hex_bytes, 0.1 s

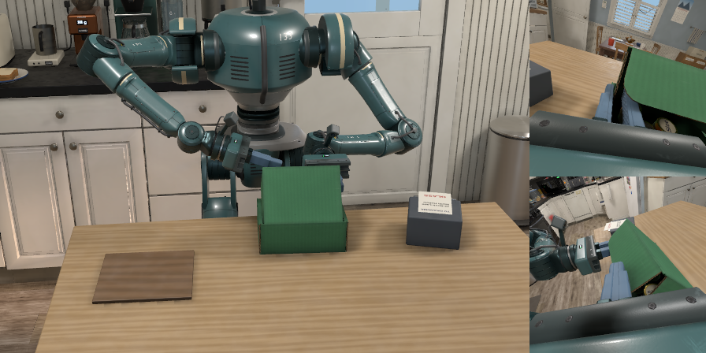R 22 629 1481, 95 31 -6, -6 1 -100, 0. L 158 677 1459, 15 11 -98, -99 -3 -15, 15. Base. Camera 1655, 0 41 91, 100 1 0

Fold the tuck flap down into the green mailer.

800800800800800800FFF7FD7EC74B7E97DD816DD5800800800
